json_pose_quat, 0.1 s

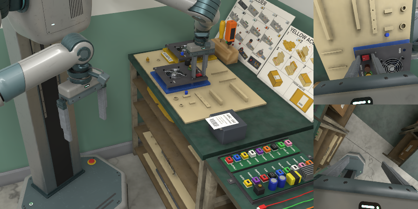R 467 -232 300, 0 0 -100, 0 -100 0, 128. L 322 601 62, 0 0 -100, -47 -88 0, 43. Base. Camera 1230 -819 1027, -52 63 -57, 77 64 1
{"right": {"position": [0.467, -0.232, 0.300], "rotation": [0.000, -1.000, 0.000, 0.001], "gripper": 0.128}, "left": {"position": [0.322, 0.601, 0.062], "rotation": [0.000, -0.970, 0.245, 0.000], "gripper": 0.043}, "base": [0.000, 0.000, 0.000]}

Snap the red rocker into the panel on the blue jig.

{"right": {"position": [0.468, -0.232, 0.300]}, "left": {"position": [0.322, 0.601, 0.068], "rotation": [0.001, -0.970, 0.244, 0.000]}}
